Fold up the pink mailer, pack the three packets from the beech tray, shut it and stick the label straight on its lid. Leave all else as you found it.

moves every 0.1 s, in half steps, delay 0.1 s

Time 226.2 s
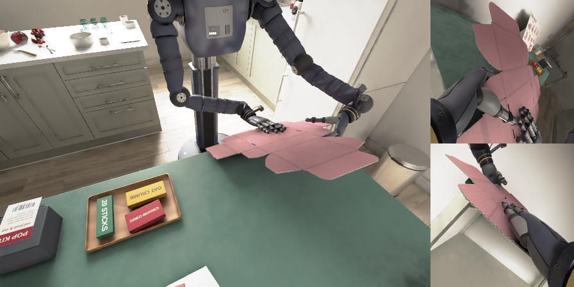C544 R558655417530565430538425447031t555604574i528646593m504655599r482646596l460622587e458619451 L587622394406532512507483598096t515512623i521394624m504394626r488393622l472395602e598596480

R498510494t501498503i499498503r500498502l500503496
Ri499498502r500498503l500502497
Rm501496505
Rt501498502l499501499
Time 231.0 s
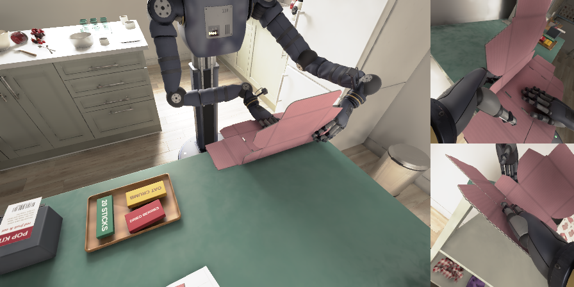C544 R556650424518591463548459422030t557603574i527644596m505653602r483644598l460624584e455619450 L593620402428565523516483597096t515511623i521393624m504394626r488394622l472396602e605594486

R493450485513494511500t497501500m502484514e500486470 L517520489486480477500t500487501i501502501m500512500r500512500l501509504
R480430474515482511500m501487510r500501498e480476452 L511520489484482473500t500497500i500501500m500501500r500507500l501506503
R468418471513474509500i500504496m499499501r499503496e465468439 L509520491484482471500t500488501i500510501m500501500r500504500l500503501
R464416471511470509500i501505494m498509493r499504495e461462435 L509520491484482471500t500497500i500506500m500505500r500504500l500503501
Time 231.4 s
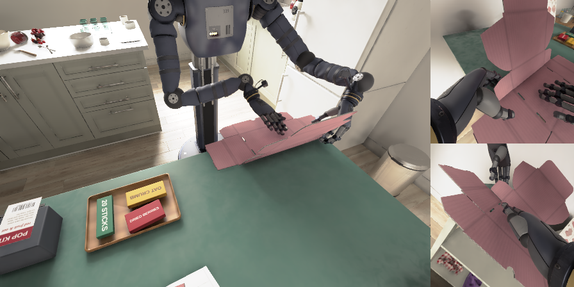C544 R553638420514595471557468425017t555604575i526636605m506637616r483641602l460625583e453616443 L597625399438578506499492600081t515500625i521403626m504404625r488407622l473406607e606598494

R466418471511470509500i501506494m498512490e463456435 L511522491484482471500i500502499m500505500
R468420471511470509500t501500500i501504496m499510491e467450437 L513524491484482471500t500501499i500501499m500504500l500501501
R474436478508476507500i500502498m500507493e474458452 L509520493488486477500t500502500i500499500m500501500
R487468491504488502500i500502498m500504495 L502508496495492490500t501487500i500506501m500505500
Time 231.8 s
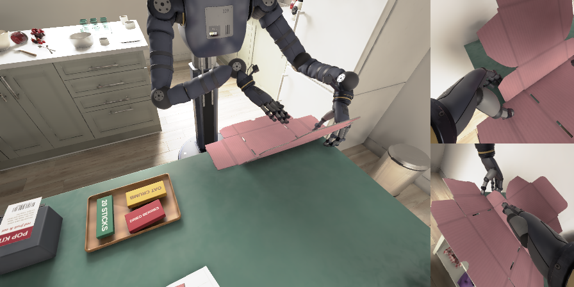C544 R545620414514597481575477438028t556604574i527644597m504650605r482644598l460625583e445606429 L600630396457590489485505599071t515495625i521409625m504410625r488410622l472408608e605602502

Lt500500499i500502500m500501500
Rm500501499 Lt500494500i500505500m500502500
L502502500t500506500i500499500m500498500
R500502500i500499500 Lt500504500m500499500
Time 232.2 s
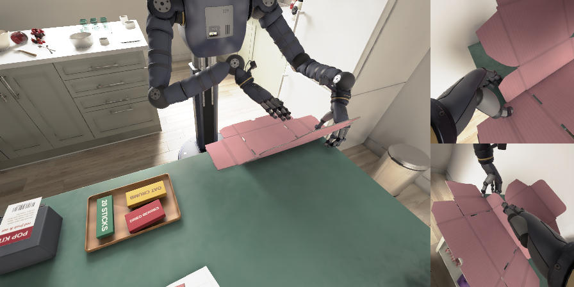C544 R545618413514598483577479440030t556604574i527645595m504653602r482644598l460625583e443604426 L601631396459590487483507598063t515491625i521413626m504412625r488411622l472408608e605603503

hold
R498504498i500499501
hold
hold
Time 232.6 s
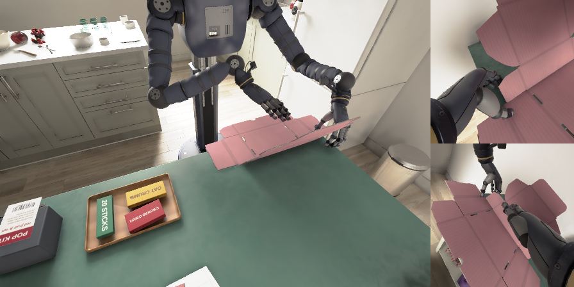C544 R544619413514598483577479440029t556604574i527644596m504653602r482644598l460625583e443604426 L601631396459590487483507598069t515495625i521411626m504411625r488411622l472408608e605603503

hold
Rt502499501i500499502
Rt517484510i498491510m500495506r500499502
Rt521456528i496481517m500482515r502491509l502497504
Rt502427543i495473521m500469519r503480516l505493508
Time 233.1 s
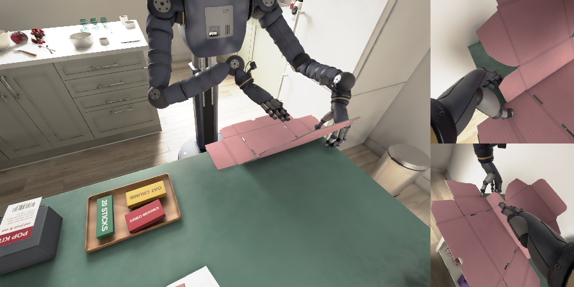C544 R544619413514598483577479440034t567595580i526638603m504650606r482644599l460625583e443604426 L601631396459590487483507598069t515495625i521411626m504411625r488411622l472408608e605603503

Rt461412540i496476515m500465515r504475517l508487513
Rt442427521m500475508r503480512l509487512
Rt454458505i499490505m500485504r502484507l506490508
Rt478481497m500493501r501488504l503495504
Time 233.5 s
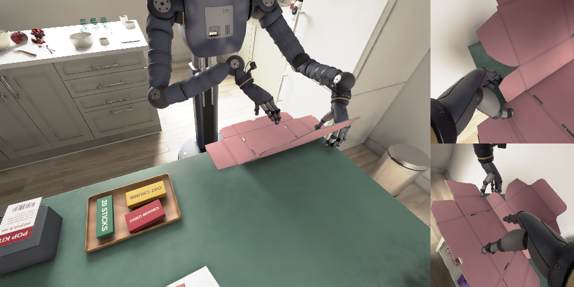C544 R544619413514598483577479440095t530499626i521607623m504611625r487617618l469611598e443604426 L601631396459590487483507598069t515495625i521411626m504411625r488411622l472408608e605603503

Rt493493498l502496503
R498500496500494502500t496499500i500498501m500497500r500495501l502495503
R497502484498478506500 L498502504
R496504474495468508500t499504501i500495501m500499500r500496500l501496502 L498504504
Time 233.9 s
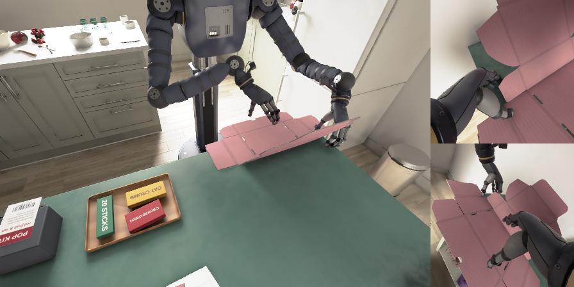C544 R544619412513598483580480443096t516490624i521605624m504605625r487606621l472604602e443603426 L601631396459590487483507598069t515495625i521411626m504411625r488411622l472408608e605603503

R496504472495466508500t500508502i500494502m500499500l500498501
R496504474495464508500t500504501i500496500m500495500r500495500
R496504474495464508500i500498500r500497500
R496504472497466508500t500501499i500499499m500495500r500496500l500497502
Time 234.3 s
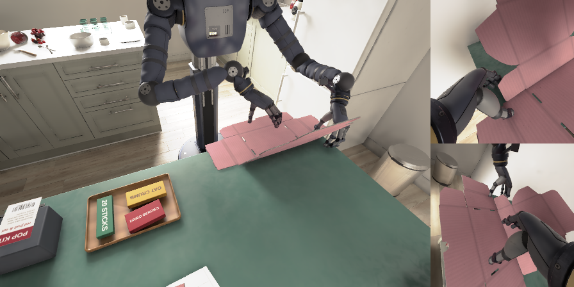C544 R543620406511598482593483468089t515495625i521598627m504602625r487601621l472601604e438596419 L600631396459590487483507598069t515495625i521411626m504411625r488411622l472408608e605603504

R496502472497466508500m500496500
R496504472495464508500t500503500m500495500r500496500l500495503
R496504474495464508500l500498501
R496504474495466508500t500505500i501497498m499496500r500495500l500497501
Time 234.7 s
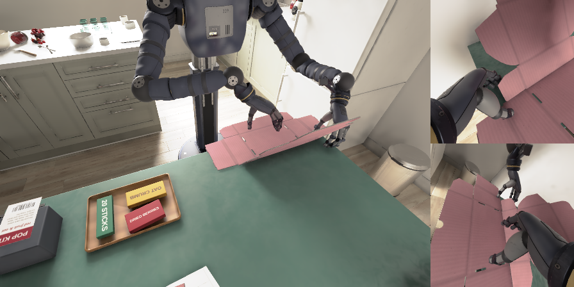C544 R543621400510598482599489494083t515497624i520595627m505596625r487597621l472597606e435588414 L600631396459590487483507598069t515495625i521411626m504411625r488411622l472408608e605603504

R496504474495466508500t500508501i500505499m500499500r500499500l500499500
R496504474495464508500t500501500i500507498m500498500r500497500
R496504474495464508500t500502500i500499499m500496500r500497500l500497502
R498518476495470508500i500492499r500496500l500496502
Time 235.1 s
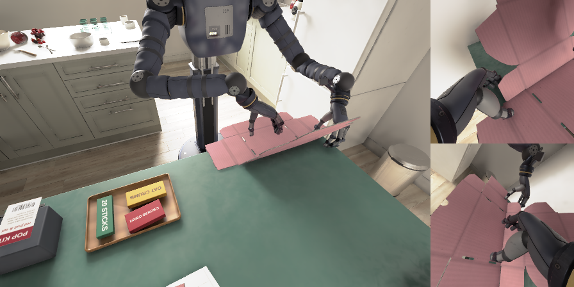C544 R542622394509598481598495522079t515502625i521600626m504593625r488593621l472595606e437582410 L600631396459590487483507598069t515495625i521411626m504411625r488411622l472408608e605603504

R499546484498480506500t500502499i500492499m500497500
R498560494498490504500t500504500i500503500m500498500
R498548498t500516500i500497501m500495500
R500532500500498500500t500503500i500498500m500499500
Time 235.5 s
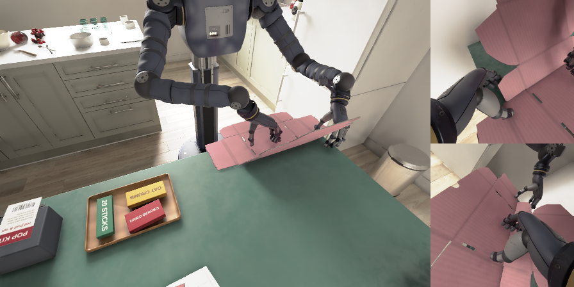C544 R542631391508598481594500534070t515506625i521594626m504589625r488590621l472592608e440583410 L600631396459590487483507598069t515495625i521411626m504411625r488411622l472408608e605603504

R500528502t500507500i500492500m500498500
R498532500t500492499i501497499m500502500 L495496512496498498500
R496534498t501492500m500502500 L487490537492498493500
Rt501492500i502498499 L474484554491500489500
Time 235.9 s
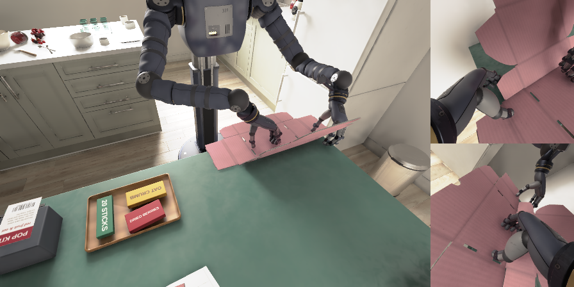C544 R542633391509598480594499535065t514508624i520589625m504588625r488590621l472591608e441584411 L599630399461591484482509598069t515495625i521411626m504411625r488411622l472408608e605603506

Rt501492500i502499500 L458482549491500489500
Rt502493500 L445486534493500491500
R488532495t502493500 L435492515492500493500i501501499
Rt502493500i502501501 L428498496492498495500
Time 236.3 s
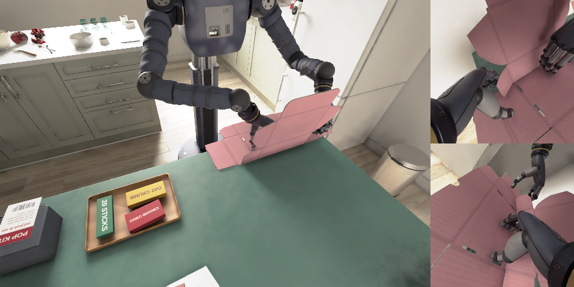C544 R543633391509598480594499535067t514506624i520588625m504589625r488590621l472591608e441585411 L590626409469592477482518597069t515495625i520411626m504411625r488411622l472408608e604606519

Ri503501501 L427504478490494497500
Rt502492500 L435510461490492497500
R488532495502500502500i503502501 L446514448494492500500
Rt502491500 L461500459498494500500i501499501
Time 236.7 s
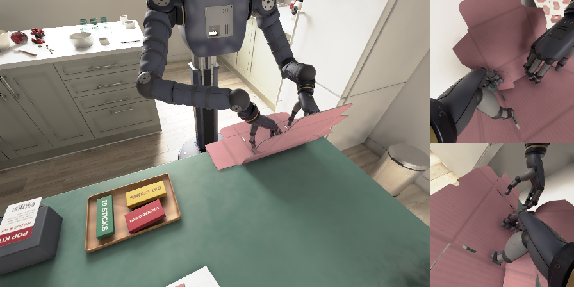C544 R543633391509598480594498534066t514507624i520588625m504589625r488590621l472591608e441585411 L575627404472591469478525594068t515495625i521412625m504411625r488411622l472408608e595613518

L474470498500496500500
Rt502489499i502502500 L484446531502496500500i500498500
Ri502502500 L487440541504494500500i500499500
Rt502493499 L482456547498494498500t500496500i499504500m500505500r500505500l500506501
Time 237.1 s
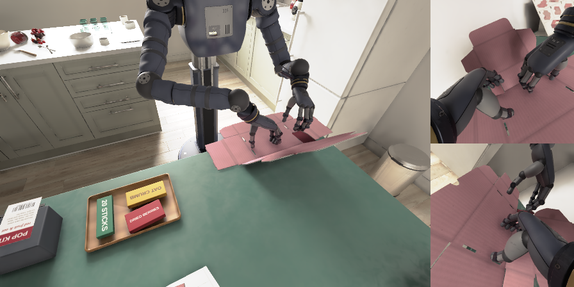C544 R543633391509598480594498534069t514504624i521589626m504589625r488590621l472591608e441585411 L570618406473591468474525593069t515495625i522411625m504411625r488411622l472408608e591615515

Rt501503500i500498500m500499500 L474494556489492493500i499505500
Rt501508501i500496500m500498500 L467520564481488488500t500496500m500505500r500505500
L463528567479488488500i500501500m500501500
R492532497t501505500i501497500 L461532565479488488500t500488499i500506500m500503499
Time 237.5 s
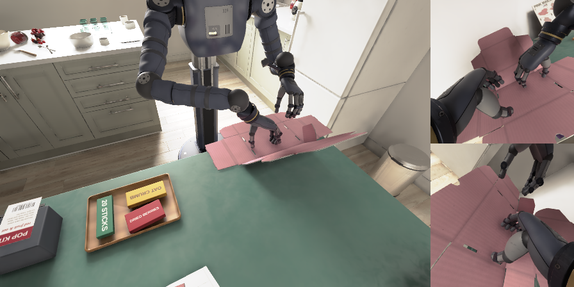C544 R542633391509598480594498534068t514505624i520590625m504588625r488590621l472591608e441585411 L564617419482588456469537588060t515491625i521415625m504416625r488416622l472414609e585618528

Rt502503500m500501500 L461538559481488486500t500498500i500501500m500501500
Rt502502500i501497500 L462544553481488486500i500501500
L462550549483488487500e382480601
Rt502501501i501498501 L465558535485488489500e398476574
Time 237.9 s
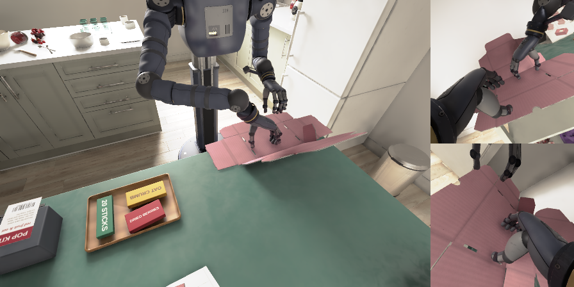C544 R542633391509598480594499534068t513506624i520590625m504588625r488590621l472591608e441585411 L555625432495581442466553577055t515488624i521417625m504417625r488417622l472414609e564619553

L477560512489492493500t500501500e435484537
L488548495494496496500e465496509
Rt502500500 L499526492
hold
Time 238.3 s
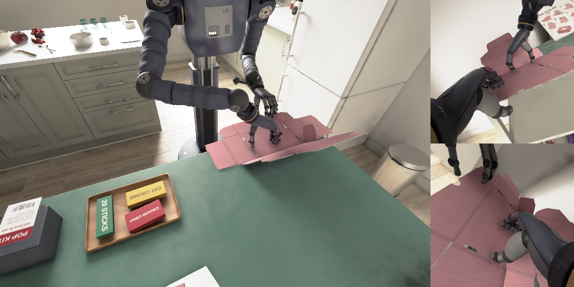C544 R542633391509598480594498534068t513506624i520590625m504588625r488590621l472591608e441585411 L551635435503577436465560571056t515489625i521417625m504417625r488417622l472414609e548616563

Rm500501500
hold
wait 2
L503502492
L503504490
